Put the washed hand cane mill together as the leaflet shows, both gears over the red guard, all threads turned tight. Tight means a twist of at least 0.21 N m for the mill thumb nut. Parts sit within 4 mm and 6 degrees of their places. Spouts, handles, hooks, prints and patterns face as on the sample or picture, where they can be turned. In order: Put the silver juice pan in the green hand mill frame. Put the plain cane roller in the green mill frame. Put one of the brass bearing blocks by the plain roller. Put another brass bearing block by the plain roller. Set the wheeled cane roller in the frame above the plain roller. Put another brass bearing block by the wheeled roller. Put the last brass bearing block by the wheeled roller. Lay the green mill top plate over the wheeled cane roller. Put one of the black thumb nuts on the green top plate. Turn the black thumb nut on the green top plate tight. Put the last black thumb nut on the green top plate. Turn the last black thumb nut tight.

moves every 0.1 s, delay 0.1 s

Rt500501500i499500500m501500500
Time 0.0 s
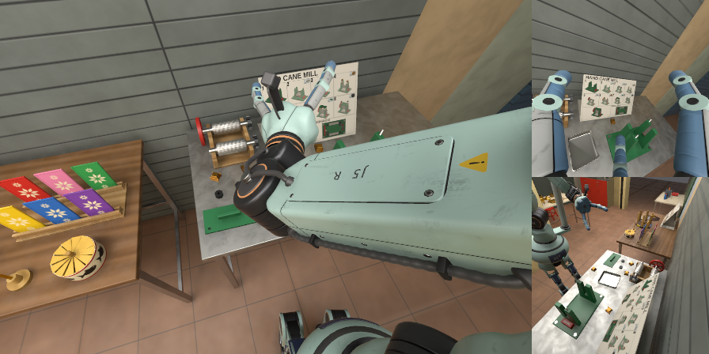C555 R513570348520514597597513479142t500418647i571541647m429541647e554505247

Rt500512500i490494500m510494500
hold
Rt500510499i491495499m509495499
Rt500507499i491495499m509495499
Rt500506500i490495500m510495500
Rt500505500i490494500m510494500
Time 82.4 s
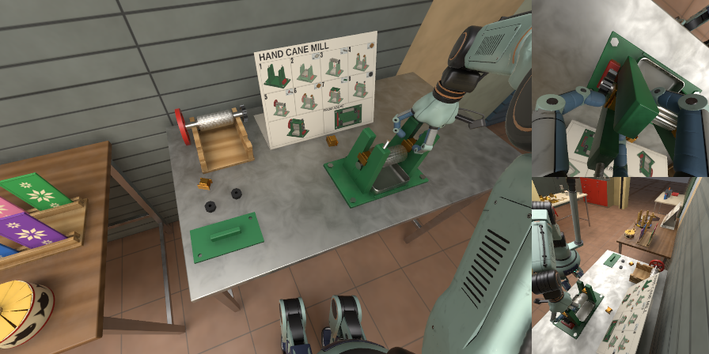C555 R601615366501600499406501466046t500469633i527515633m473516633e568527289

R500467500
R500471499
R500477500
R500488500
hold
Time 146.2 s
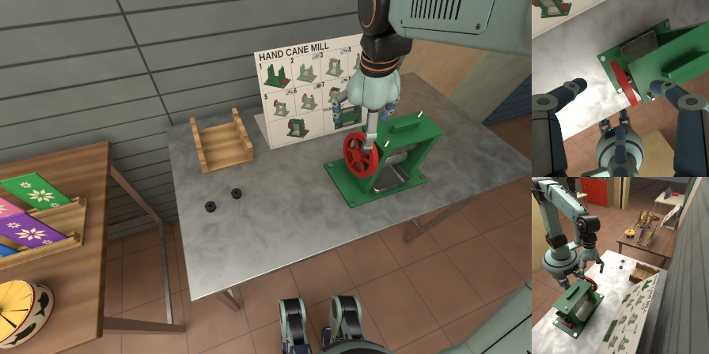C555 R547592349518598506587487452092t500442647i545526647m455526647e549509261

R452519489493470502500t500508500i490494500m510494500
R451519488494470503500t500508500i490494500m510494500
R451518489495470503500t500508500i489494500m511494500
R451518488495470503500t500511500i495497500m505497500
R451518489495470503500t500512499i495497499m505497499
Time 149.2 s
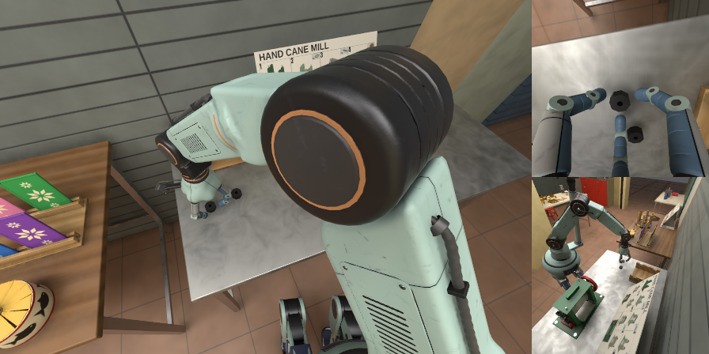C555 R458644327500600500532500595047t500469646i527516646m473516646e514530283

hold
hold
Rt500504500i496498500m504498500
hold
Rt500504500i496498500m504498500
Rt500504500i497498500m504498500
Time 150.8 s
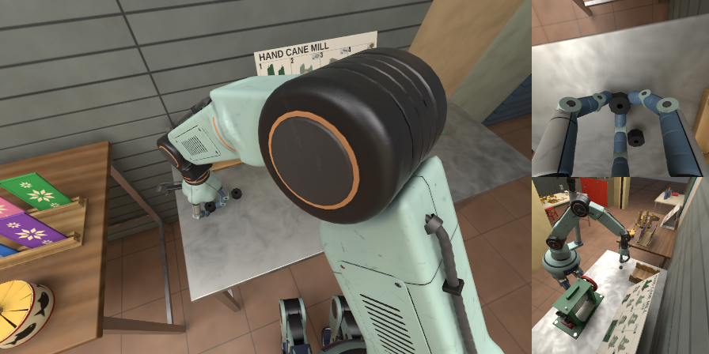C555 R458644327500600500532500595026t500478646i518511646m483511646e513530283

Rm506495497
hold
hold
R500488500
R503475500
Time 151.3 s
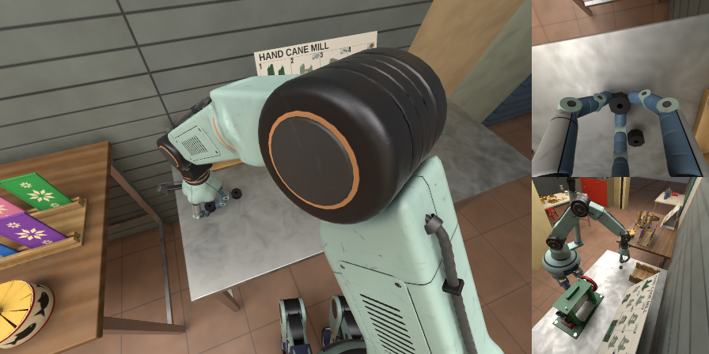C555 R458642327500600500532500595026t500478646i518511646m483510646e514529282

R516468502500495500500
R530468505500489500500
R538471506500481500500
R540475506500473499500i493496497m507495497
R538480507500469499500t500507497i492495496m508494496
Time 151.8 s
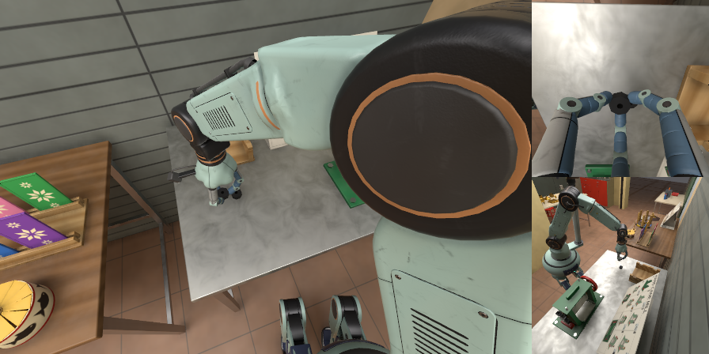C555 R474626330500600500505500600026t500478646i518511646m483510646e527519276

R537482507499467499500t500508497i491495496m509493496
R537482506499468499500t500509496i491495495m510493495
R537482506500468500500
R537483506500467500500
R538483506500466499500
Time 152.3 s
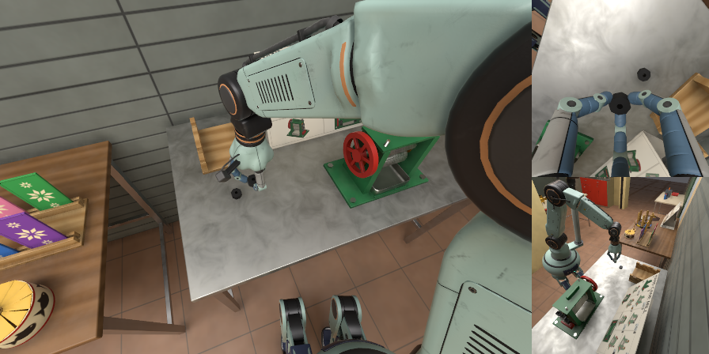C555 R494616333499600499446500584025t500479646i518511645m482510646e538514269

R537483506501467499500
R538483506501467499500
R537483506500468499500
R537483507500467499500
R538483507500467499500
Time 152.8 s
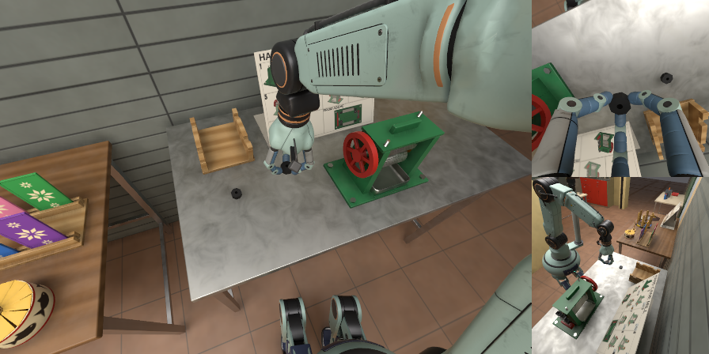C555 R515607337499600500407499538025t500479646i518511645m482510646e546510263

R537483506500467499500
R536483506500467499500
R537483506500467499500
R538483506500467499500i492494497
R537483506500467499500
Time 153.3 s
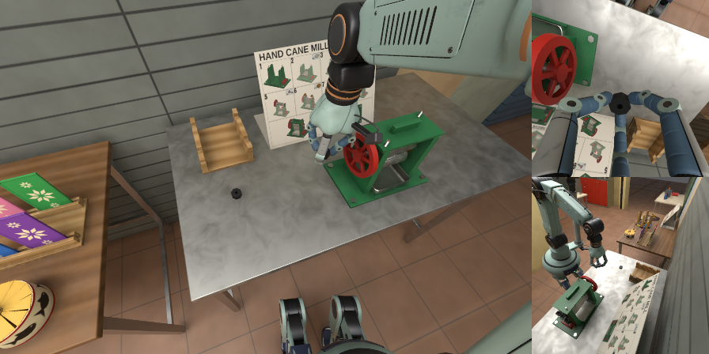C555 R535598340500600500403499477025t500479646i518511646m483510646e549508259

R537483506500467499500
R537483506500467499500
R539483506500468500500
R541483507500469500500
R540484507500475499500
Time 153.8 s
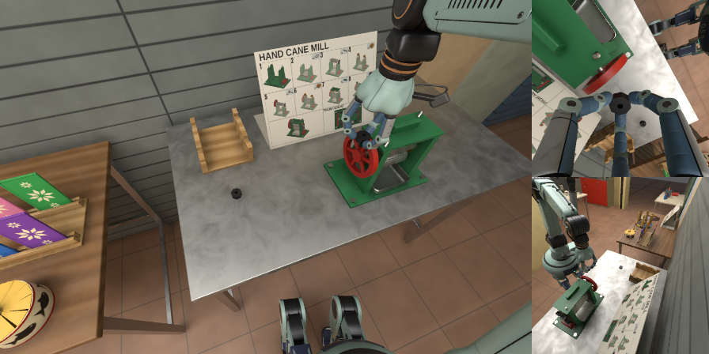C555 R556588344499600499433499426025t500479646i518511646m483510646e551509259

R536486506500483499500
R528493504501491499500m509492495
R518500503
R510502502
hold
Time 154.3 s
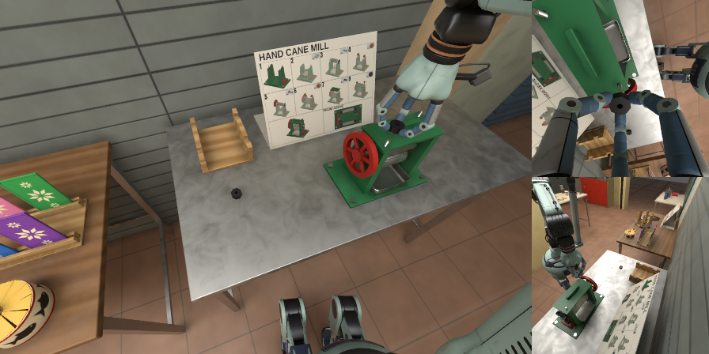C555 R570585346500600500446500416025t500479646i518511646m482510646e553509262

hold
hold
R500500500
hold
R500503500
R499507500
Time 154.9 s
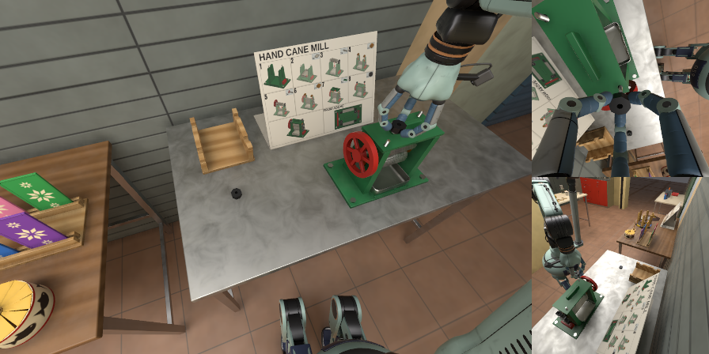C555 R570585346500600500446500416025t500479646i518511646m482510646e553509262

R499510500
R499511499
R499510499500500499500
R500507500
R500504500
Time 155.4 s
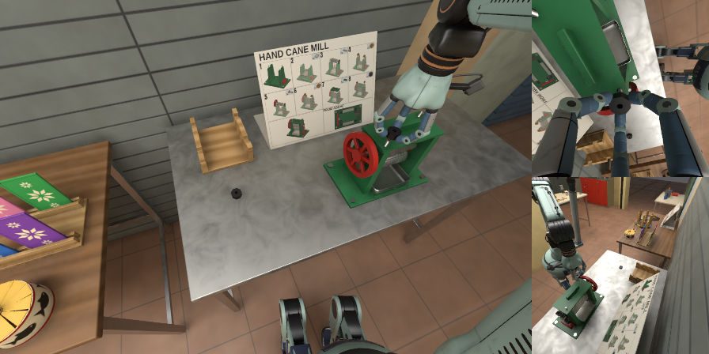C555 R570591346501600500446501416025t500479646i518511646m482510646e553510262

hold
hold
hold
R500502500
R500504500
R500505500
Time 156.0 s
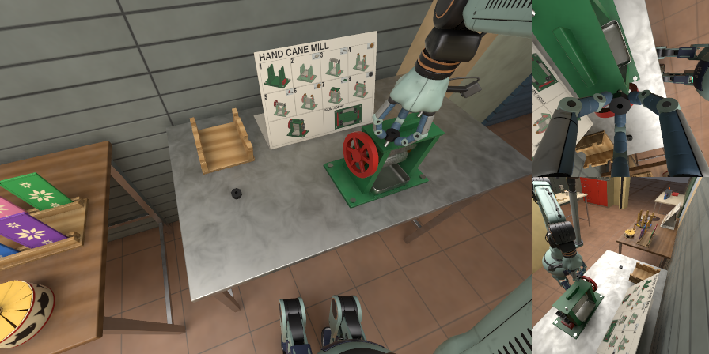C555 R570592346501600500446501416025t500479646i518511646m482510646e553510262

R500505500
R500505500
R500505500i492493496
R500505500
R500504500
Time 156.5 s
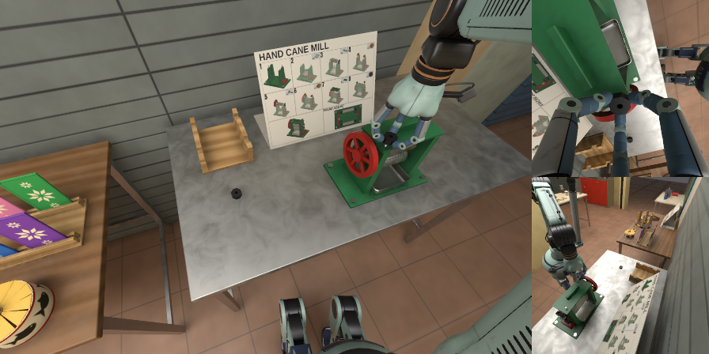C555 R570595346501600500446501416025t500479646i518510646m482510646e553510263

R500503500
R500502500
Rt500508497i493495496m507493496
Ri492494496m508493496
R500500500
Rt500509496
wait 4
R500500501t500516493i484489491m516488490
R500500501499504501500t500524488i474484483m526482482
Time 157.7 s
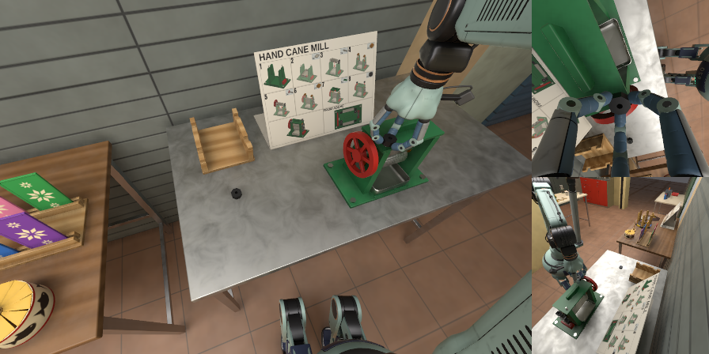C555 R570596346501600500446501416025t500479646i518510646m483510646e553510263

R500500501499522501500
R500500501500541500500t500519491i480487488m519485488
R500500500500550500500t500519490i479486487m521484486
R500500500500553500500t500522488i476484484m524482483
R500500500500554500500t500525486i473483481m527481480
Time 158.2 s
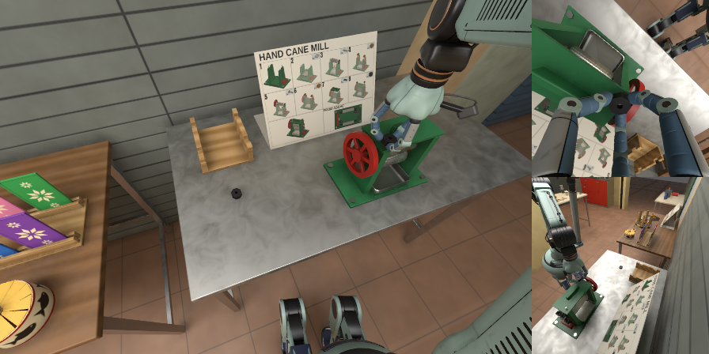C555 R570596346500600499404500472024t500479646i517510646m484510646e553510264

R500500500500554500500t500526485i472482480m528480479
R500500500500553500500
R500500500500553500500
R500500500500554500500
R500500499500552500500
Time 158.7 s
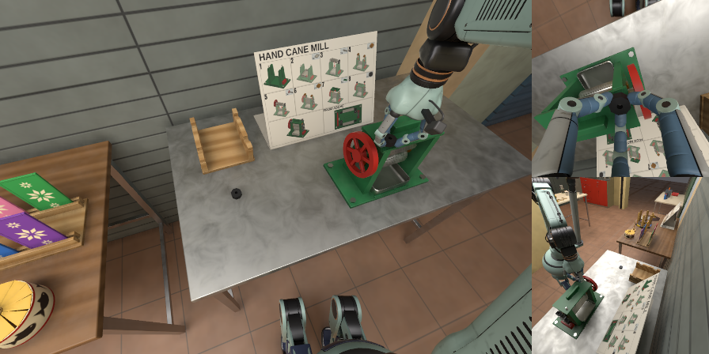C555 R570596346500600499425501567023t500480646i517510645m484510646e553510264

R500500499500552500500
R500500499500554500500
R499500499500552500500
R499500499500553500500
R499500500500553500500
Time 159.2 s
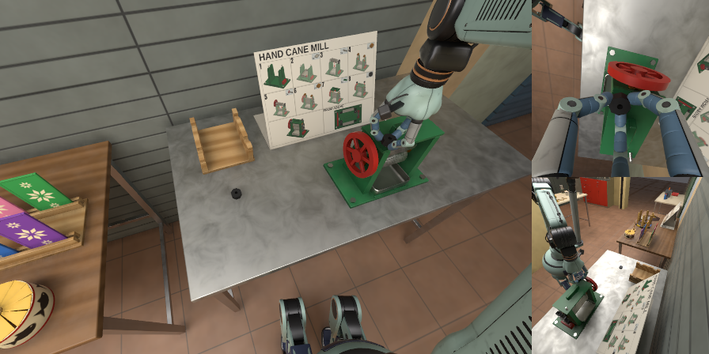C555 R570596346500600499514501599023t500480646i517510645m483510646e553510264

R499500500500554500500
R499500500500554500500
R499500500500553500500
R499500500501552500500
R499500500501553500500
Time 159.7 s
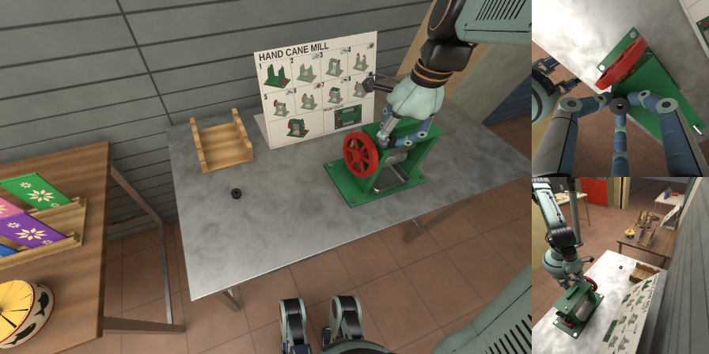C555 R570596346500600499591500541023t500480646i517510645m483510646e553510264

R498500500500554500500
R498500500500554500500
R499500500500552500500
R499500501500552500500
R499500501500553500500
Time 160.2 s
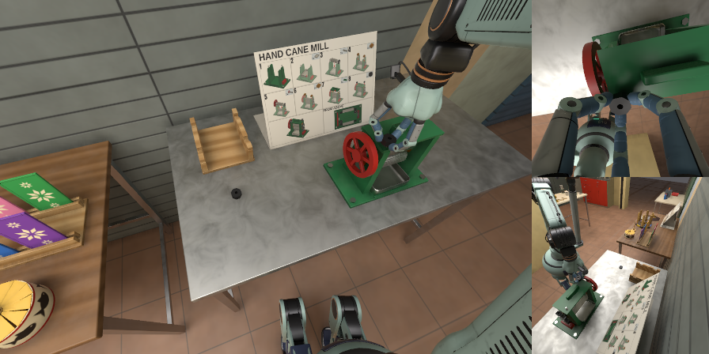C555 R570596346500600499584500445023t500480645i517511645m483510646e553510264

R499500501500553499500m527479479
R499500501500553499500
R499500501500549500500
R499500501500530500500
R499500501500511500500
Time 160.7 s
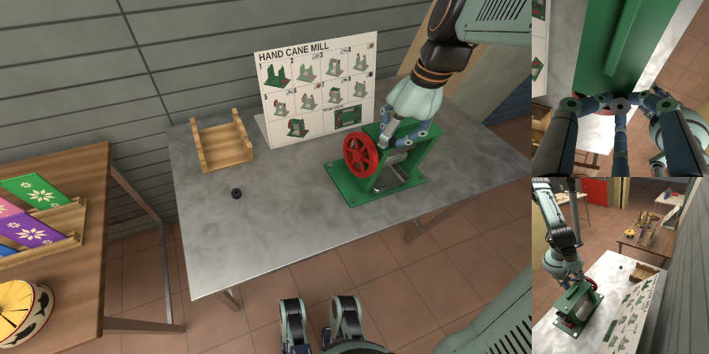C555 R570596346500600499514499401023t500480645i517511645m484510646e553510264

hold
hold
R500498501t500519490i479485486m522484485
R500496501501496500500t500507497i492495496m508494496
R500496501501477500500t500499500i501500500m499500500
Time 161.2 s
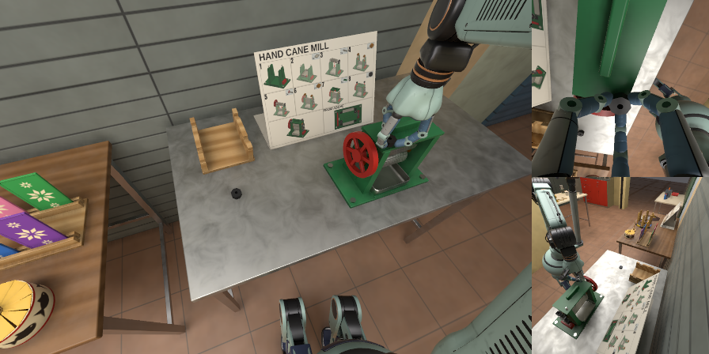C555 R570596346500600499513499401024t500480646i517511646m483510646e553510264

R500495501500457500500t500497500i502501500m498501500
R499495500500447500500t500497500i503501500m498501500
R499498500500446500500m499501499
R500499500500446500500
R501500500500446500500
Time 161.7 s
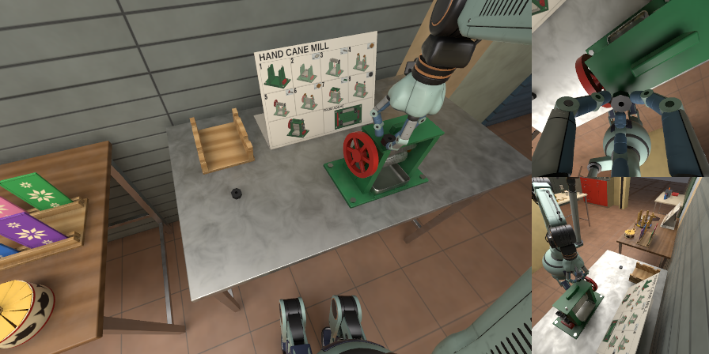C555 R570594346500600499587499450032t500476646i521513646m479512646e553510264

R501500500500447500500
R500500500499446500500i501500500m499501500
R500500500499446500500t500499500m498501500
R500501500500446500500i501500500
R500500500500447501500t500499500i501500500
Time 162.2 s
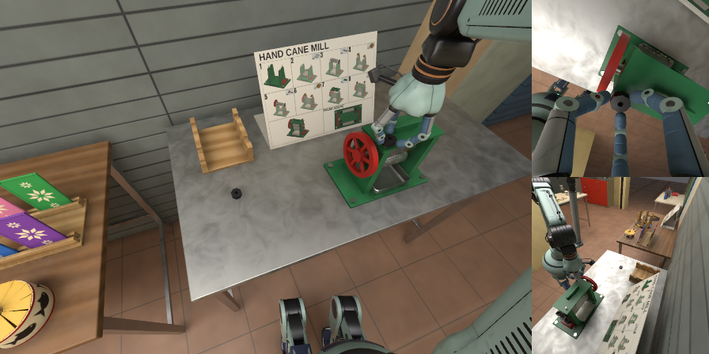C555 R570594346501600499588500547034t500475646i521513646m478513646e553510264

R500500500500446501500t500499501m499500501
R500500500500446500500
R500500500500446500500t500499500i501500500
R500500500500447500500
R500500500500446500500
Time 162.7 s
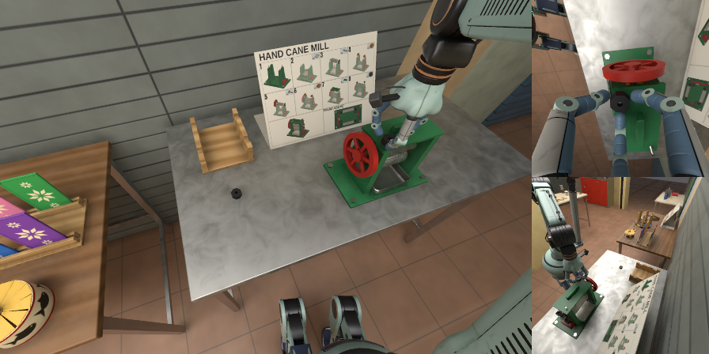C555 R570594346500600500506500600036t500474646i523513646m477513647e553510264

R500500500499447500500
R500500500499446500500
R500500500500447500500
R500500500500446500500
R500500500500447500500
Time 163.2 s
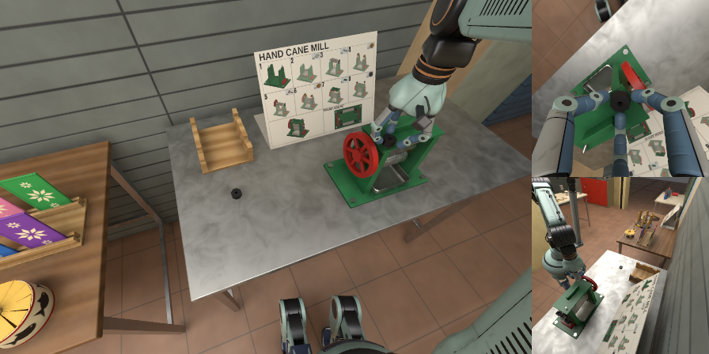C555 R570594346500600499419501559036t500474646i523513646m477513647e553510264

R500500500500447500500
R500500500500447500500
R500500500500446500500
R500501500500446500500
R500502500500446500500t500504500i496498500m505497500
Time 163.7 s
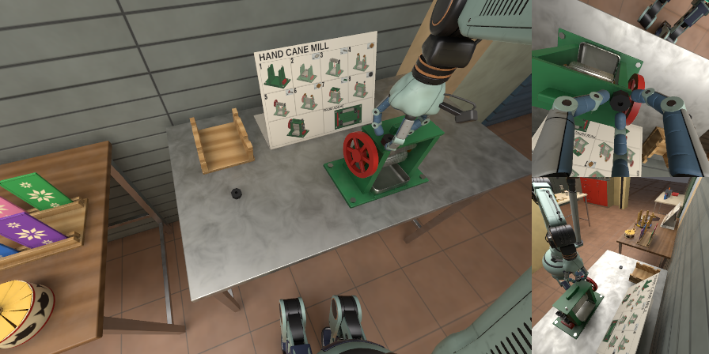C555 R570594346500600499407500463036t500474646i523513646m477513647e553510264

R500502500500446500500
R500502500500450500500t500504501m505497500
R500501500500469500500t500504500i496498500m505497499
R500501499500493500500t500505500i501500500m501500499
R500501500500521500500t500505498i495496498m507497497
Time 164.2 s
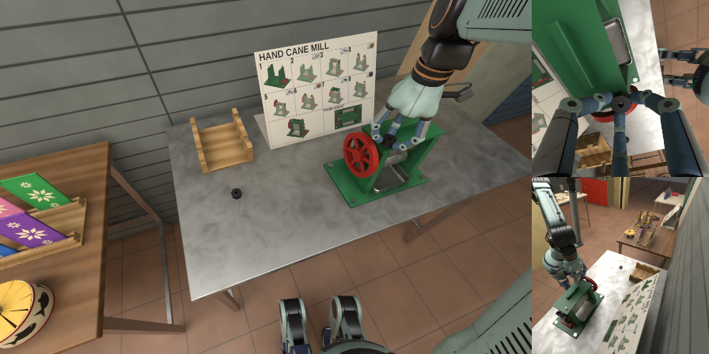C555 R570595346500600500449500414028t500479647i519512647m481510647e553510264

R500501500500543500500t500514493i483489490m520490489
R500501499500553500500t500523487i471484481m530483480
R500500499500554500500t500525485i468482478m532481477
R500500499500553500500i469483479m531482478
R500500499500553500500
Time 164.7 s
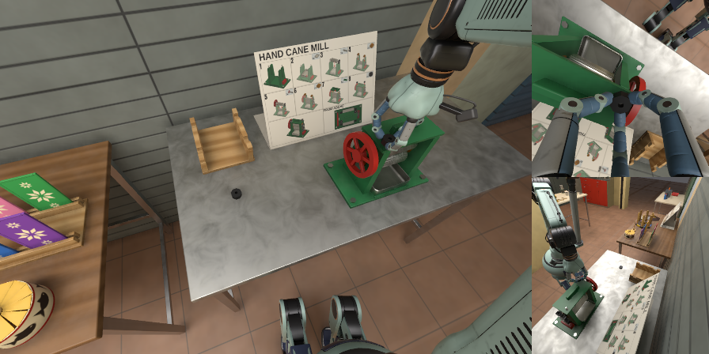C555 R570595347500600500401500487023t500481646i518511645m483508646e553510264

R500500499500553500500
R499500499500554500500
R499500499500555500500
R499500499500554500500
R499500499500554500500
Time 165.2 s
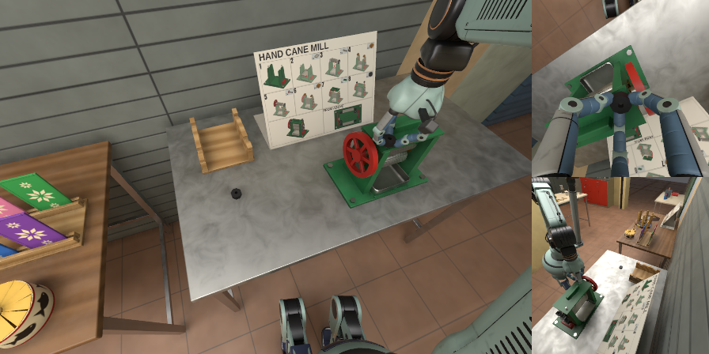C555 R570595346501600499437501577023t500481646i518511645m483508646e553510264

R498500499500554500500
R498500500500554500500
R498500500500554500500
R498500500500553500500m532485478
R498500500501554500500
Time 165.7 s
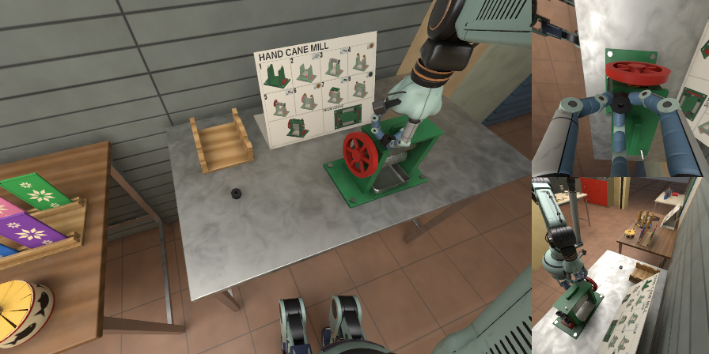C555 R570595346501600499531501595023t500481645i518511645m483508646e553510264

R498500501501555500500
R498500501500554500500
R499500502500554500500
R499500502501553500500
R499500502501553500500
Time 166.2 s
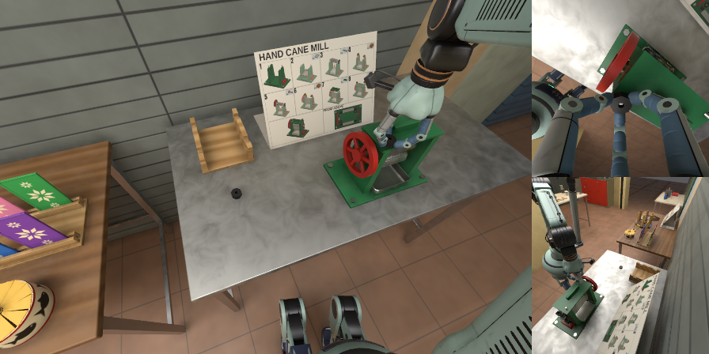C555 R570596346501600499597500524023t500481645i518511646m483509646e553510264

R500500502501555500500
R500500502500553500500
R500500502500554500500
R500500501501554500500
R501500501501553500500
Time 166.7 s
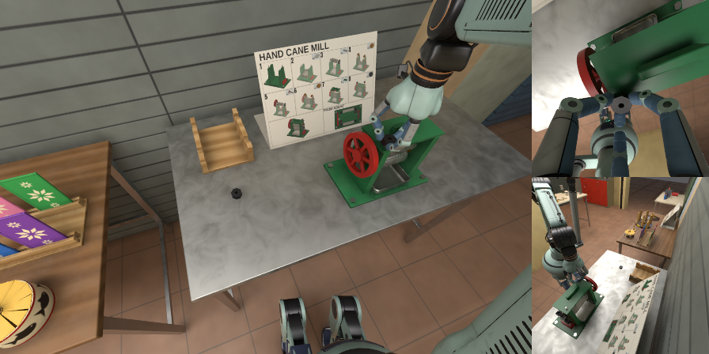C555 R570596346500600499572499430023t500481645i518511646m483509646e553510264

R501500501500553500500
R501500501500550500500
R501500500500531499500
R501500500500511499500
Rt500524487i469483478
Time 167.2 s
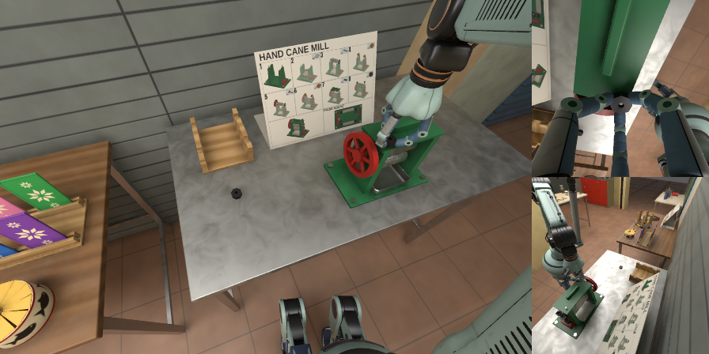C555 R570596346501600499511499401023t500481645i518511646m483509646e553510264

hold
Rt500518491i475487485m525488485
R502499500t500506497i491495496m509495496
R502498500500496500500t500499500i501500500m499500500
R502497500500477500500t500497500i503501500m498501500
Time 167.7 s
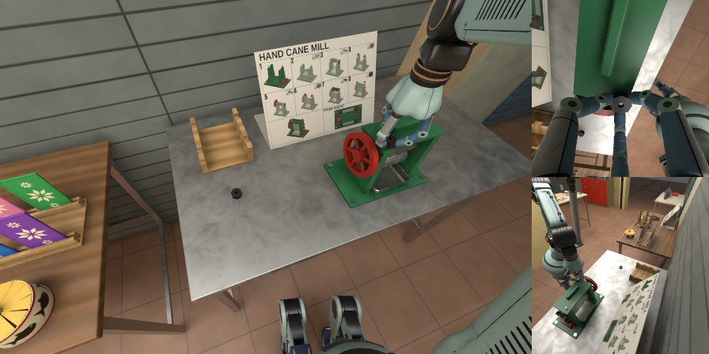C555 R570595346500600499513499401026t500479646i519512646m481509647e553510264

R502497500500457500500t500497500i503502500m498502500
R501497500500448500500
R500498500500447501500i501500500m500501499
R499499500500445501500t500500499
R500500500500445500500
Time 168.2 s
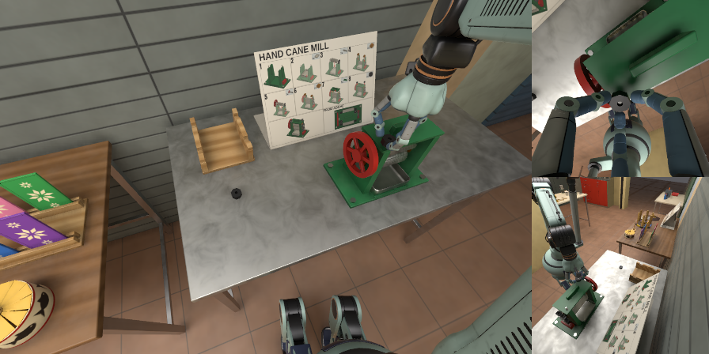C555 R570594346500600499587500451032t500476646i522513646m479511646e553510264

R500500500500447500500m498501500
R500500500500447500500t500499501
R500500500500446500500t500499501
R500500500500446500500t500498501i501500501m499501501
R500500500499446500500
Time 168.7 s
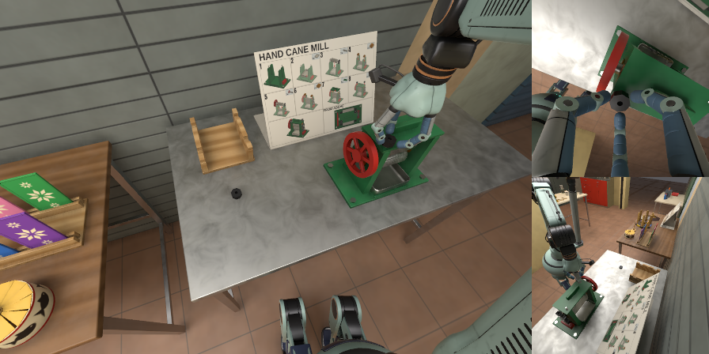C555 R570594346500600500589500546035t500475646i522513646m477512646e553510264

R500500500499445500500
R500500500500446500500
R500500500500446500500
R500500500500447500500
R500500500499447500500
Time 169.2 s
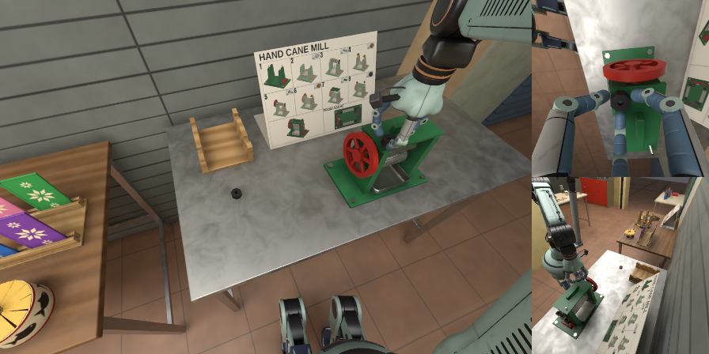C555 R570594346501600500507500600036t500474646i523513647m477513647e553510264

R500500500499446500500
R500500500500446501500
R500500500500447501500
R500500500500446500500
R500500500500447500500
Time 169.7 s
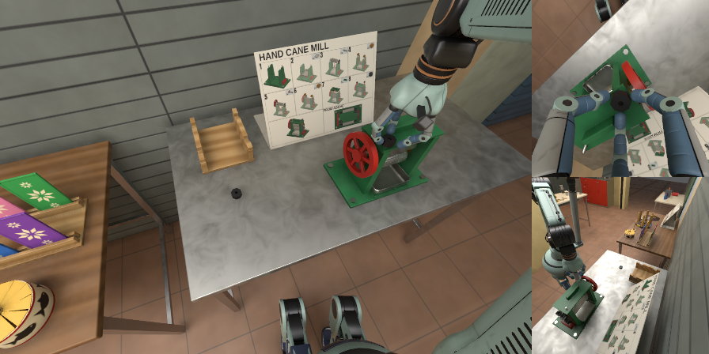C555 R570594346500600499419500559036t500474646i523513647m477513647e553510264

R500500500500446500500
R500500500500446500500
R500501500500446500500
R500501500500446500500
R500501500500447500500t500504501i495497500m505497500
